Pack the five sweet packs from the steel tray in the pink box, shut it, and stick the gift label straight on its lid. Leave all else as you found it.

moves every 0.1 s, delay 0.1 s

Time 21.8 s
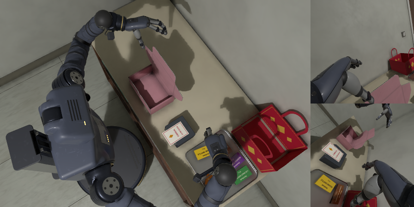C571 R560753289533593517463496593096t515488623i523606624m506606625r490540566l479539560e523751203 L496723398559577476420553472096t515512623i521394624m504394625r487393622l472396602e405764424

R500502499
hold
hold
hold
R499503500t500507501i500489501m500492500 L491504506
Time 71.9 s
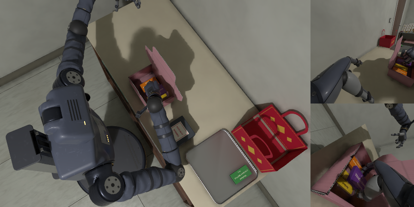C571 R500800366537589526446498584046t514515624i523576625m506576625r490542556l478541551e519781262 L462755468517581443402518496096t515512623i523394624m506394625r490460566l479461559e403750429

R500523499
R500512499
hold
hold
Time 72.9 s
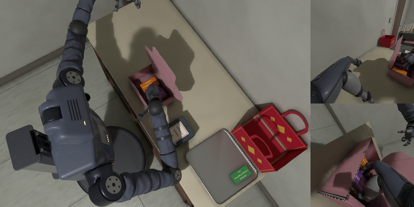C571 R500808366537589526446497584051t514512624i524578625m506578625r490542556l478541551e517783260 L462755467517581443402518496096t515512623i523394624m506394625r490460566l479461559e403750429

Rt500494500i500507500m500508500r500500503l500499504
Rt500496500r500499504l500499503
Rr500499507l501498505
Rt501500500l501500503
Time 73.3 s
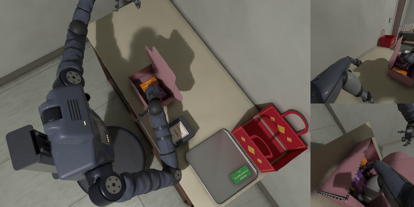C571 R500808366537589526446497584063t514507624i524585625m506586625r490541560l478540554e517783260 L462755467517581443402518496096t515512623i523394624m506394625r490460566l479461559e403750429

R500498500r500500504l500500503
R499488499r500500502l500500502
R498475498r500500502
R499459494l501500501
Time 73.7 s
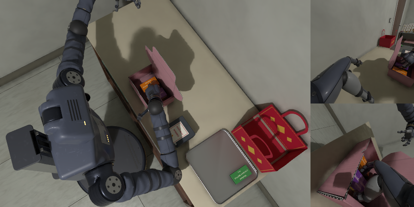C571 R500805366537589526446497584064t515507624i524586625m506586625r490540565l478540558e518781261 L462755467517581443402518496096t515512623i523394624m506394625r490460566l479461559e403750429

R502449488l501500501
R512454474
R522465460500501499500l500499501
R529474452
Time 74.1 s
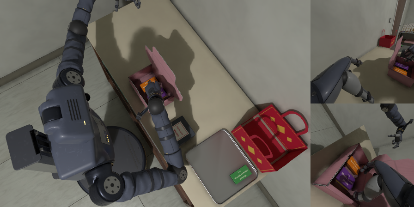C571 R503785358537589526446497584064t515507624i524586625m506586625r490541566l479539559e525773255 L462756468517580443402518496096t515512623i523394624m506394625r490460566l479461559e403750429

R531478450l500500501
R533481450500500500500
R535483451
R537488452500500500500
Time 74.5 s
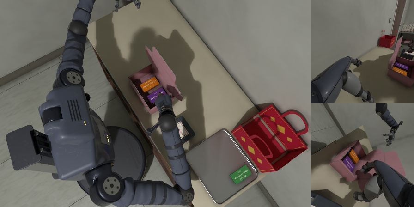C571 R517776336538588527447497585064t515507624i524586625m506586625r490540566l478539560e528766232 L462755467517581443402518496096t515512623i523394624m506394625r490460566l479461559e403750429

R540492452
R544498454
R546502457500500499500
R547507460
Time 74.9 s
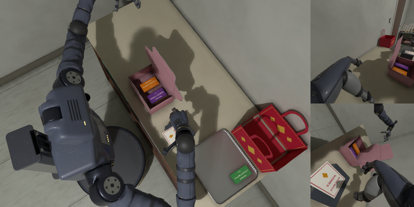C571 R534773316538588527446497584064t515507624i524586625m506586625r490540566l478539560e523761210 L462755467517581443402518496096t515512623i523394624m506394625r490460566l479461559e403750429

R548511462
R548513463500501500500
R549513463500501499500
R549513463
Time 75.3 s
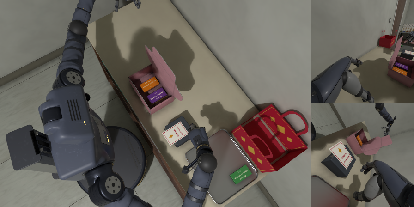C571 R555778299539588528447497585064t515507624i524586625m506586625r490540566l478539560e518759200 L462755467517581443402518496096t515512623i523394624m506394625r490460566l479461559e403750429

R549513463
R548513464500500499500
R548513464
R548513464
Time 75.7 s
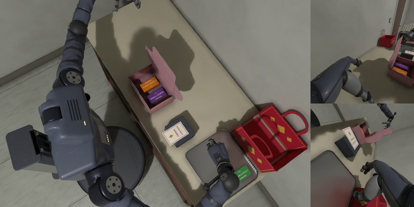C571 R577783283540587528447497585064t515507624i524586625m506586625r490540566l478539560e518759200 L462755467517581443402518496096t515512623i523394624m506394625r490460566l479461559e403750429

R548513464500501499500
R547515465
R544519467
R534529476
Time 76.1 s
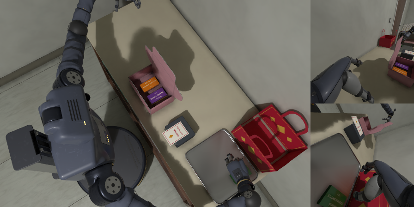C571 R598790267540587529447496585064t515507624i524586625m506586625r490540566l478539560e523758209 L462755467517581443402518496096t515512623i523394624m506394625r490460566l479461559e403750429

R522537485499500499500
R511535492
R503527497
R500515499e499502500
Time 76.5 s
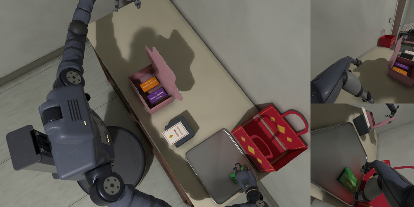C571 R606804261541587529447497585064t515507624i524586625m506586625r490540566l478539560e526761216 L462755467517581443402518496096t515512623i523394624m506394625r490460566l479461559e403750429

hold
hold
hold
R500507500t500504500i500495500m500496500
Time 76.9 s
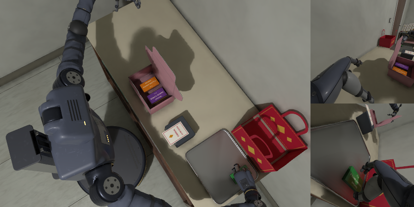C571 R606806261541587528447497585064t515507624i524586625m506586625r490540566l478539560e526760216 L462755467517581443402518496096t515512623i523394624m506394625r490460566l479461559e403750429

R500513500t500505500m500495500
R500514501t500505500i500495500m500495500
R500511501t500504500i500495500m500495500
R500507500t500504500i500499500m500495500
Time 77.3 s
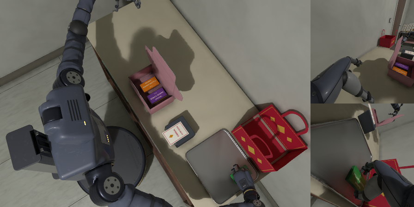C571 R606811261541587528447497585055t515512624i524581625m506582625r490540566l478539560e526762217 L462755467517581443402518496096t515512623i523394624m506394625r490460566l479461559e403750429

Rt500504500i500501500m500495500
Rt500499500m500498500
Rt500506499i500496500m500497499r500500499l500500499
Rt501514498i500492499m500493498r500500497l501500497
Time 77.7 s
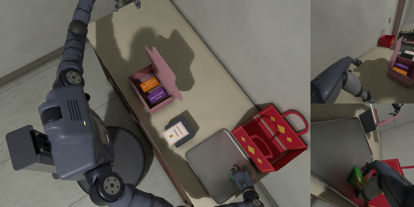C571 R606812261541587528447497585050t515514624i523580625m506578626r490541566l478539560e526762218 L462755467517581443402518496096t515512623i523394624m506394625r490460566l479461559e403750429

Rt501521497i499489499m500490498
Rt501519497m500490498r500500497l501501497
R500499499t501520496i499489498m500489497r500500497
R500489499l500500498
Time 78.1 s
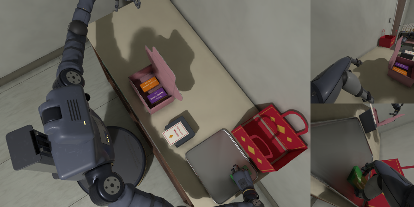C571 R606812261541587528447497585046t516516624i523578625m506577625r490540562l479540556e526762218 L462755467517581443402518496096t515512623i523394624m506394625r490460566l479461559e403750429

R500475500r500500497l500500498
R497457503i499488498m500492498l500500498
R492447507
R478454516r500501497l500501498
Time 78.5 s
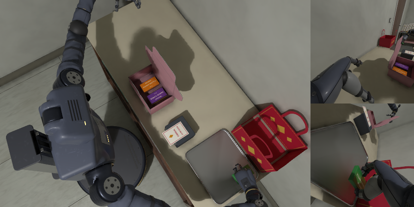C571 R605796263541587528447498585045t516516624i524578625m506575625r490540559l479540554e525758212 L462755467517581443402518496096t515512623i523394624m506394625r490460566l479461559e403750429

R463470527e484500471
R453486535e482503472
R449495538r500501499l500501499
R449500538
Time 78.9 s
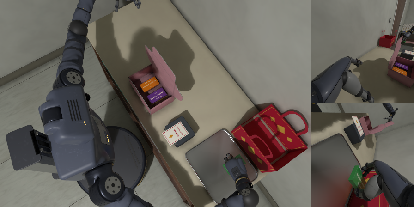C571 R586787276542587527447498585045t516516624i524578625m506575625r490541557l478541552e518759201 L462755467517581443402518496096t515512623i523394624m506394625r490460566l479461559e403750429

R449500538
R449500538r499501499
R449499538
R449499538
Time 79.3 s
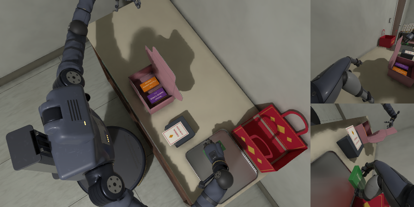C571 R564787293541587528447498585045t516516624i524578625m506575625r490543556l478542551e515761198 L462755467517581443402518496096t515512623i523394624m506394625r490460566l479461559e403750429

R450499538
R450499538e506507513
R450499539
R451499540
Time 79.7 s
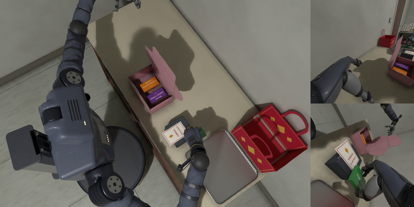C571 R542787310541587528447498585045t516516624i524578625m506575625r489543556l478542551e517765204 L462755467517581443402518496096t515512623i523394624m506394625r490460566l479461559e403750429

R453500542
R456500544
R457501546
R459501548
